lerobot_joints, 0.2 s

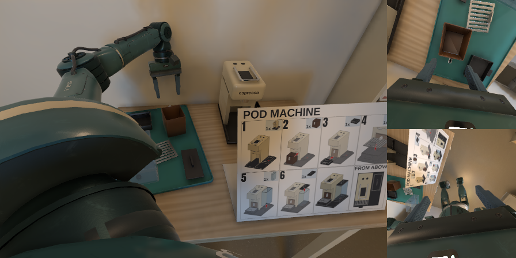R joints 152 3 -123 48 -27 115 -139, 412 -64 552, 0 0 -100, 0 -100 0, 110. L joints 72 76 -63 58 89 -102 -128, 404 608 148, -6 -17 -98, -94 34 0, 69. Torso joints 352. Base. Head 50 41. Camera 83 65 508, 48 58 -66, 77 -64 0
{"right_j1.pos": 152.2, "right_j2.pos": 3.1, "right_j3.pos": -123.2, "right_j4.pos": 48.5, "right_j5.pos": -27.4, "right_j6.pos": 115.0, "right_j7.pos": -139.4, "right_grip.pos": 100, "left_j1.pos": 71.8, "left_j2.pos": 75.7, "left_j3.pos": -62.8, "left_j4.pos": 57.8, "left_j5.pos": 89.1, "left_j6.pos": -102.1, "left_j7.pos": -127.8, "left_grip.pos": 63, "t1.pos": 351.9, "forward.pos": 0.0, "left.pos": 0.0, "turn_left.pos": 0.0, "pan.pos": 50.4, "tilt.pos": 41.2}

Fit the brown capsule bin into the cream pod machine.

{"right_j1.pos": 152.2, "right_j2.pos": 3.1, "right_j3.pos": -123.2, "right_j4.pos": 48.5, "right_j5.pos": -27.4, "right_j6.pos": 115.0, "right_j7.pos": -139.4, "right_grip.pos": 100, "left_j1.pos": 70.0, "left_j2.pos": 74.2, "left_j3.pos": -63.3, "left_j4.pos": 54.5, "left_j5.pos": 88.3, "left_j6.pos": -99.5, "left_j7.pos": -130.0, "left_grip.pos": 33, "t1.pos": 351.9, "forward.pos": -0.1, "left.pos": -0.3, "turn_left.pos": 0.0, "pan.pos": 50.4, "tilt.pos": 41.2}
